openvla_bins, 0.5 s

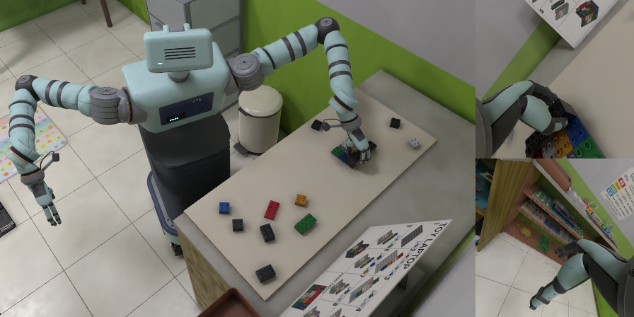R -579 161 1218, 0 60 80, 41 73 -55, 81, tips 13 -10 103, 18 89 104, 3 90 105. L 390 -3 1285, 2 62 79, -68 -57 47, 25, tips 13 -21 104, 20 -58 105, 5 -59 104. Base. Camera 1892, 0 -60 -80

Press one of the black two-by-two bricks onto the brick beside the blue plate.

129 128 128 128 128 128 255 128 128 128 128 128 128 128 128 128 129 125 122 128 128 128 101 125 151 135 129 114 131 128 115 131 128 128 128
